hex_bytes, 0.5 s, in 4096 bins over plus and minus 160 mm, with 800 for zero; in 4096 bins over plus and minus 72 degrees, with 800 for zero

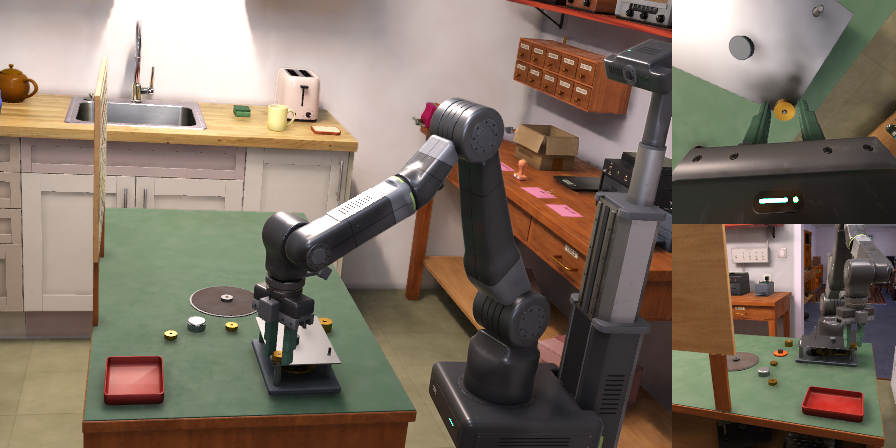R -31 718 1376, 0 100 0, 73 0 -69, 33. Base. Camera 798, 3 32 95, 99 -10 0

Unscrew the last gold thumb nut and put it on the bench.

7FB7FE7FD7FF80280FE1D800800800
